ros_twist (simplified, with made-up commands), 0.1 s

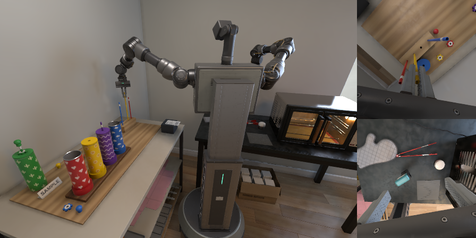R 564 -386 1185, 0 0 -100, 0 -100 0, 110. L 348 722 1129, -15 -5 -99, -31 95 0, 7. Base. Camera -940 254 1532, 90 2 -43, 2 -100 0

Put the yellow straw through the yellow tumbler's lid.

right_twist: {linear: {x: 0.000, y: 0.000, z: 0.000}, angular: {x: 0.00, y: 0.00, z: 0.00}}
right_gripper: {position: 0.110}
left_twist: {linear: {x: -0.141, y: 0.080, z: 0.104}, angular: {x: 0.00, y: -0.02, z: 0.22}}
left_gripper: {position: 0.005}
cmd_vel: {linear: {x: 0.000, y: 0.000}, angular: {z: 0.00}}
